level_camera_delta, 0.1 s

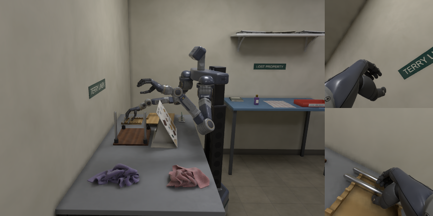R -312 673 2264, -34 91 -25, -94 -34 2, 34, tips 15 22 125, 21 71 125, 4 71 125, -12 72 121, -27 74 109. L -140 262 1552, -92 38 -15, 37 93 6, 34, tips 15 -22 124, 21 -71 126, 4 -71 125, -12 -72 122, -27 -74 109. Base. Camera 1508, 0 24 97, 100 0 0

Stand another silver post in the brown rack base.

R500502500500500500501t500500500i500500500m500500500r500500500l500500500 L500500500500500500499t500500500i500500500m500500500r500500500l500500500 B500500500
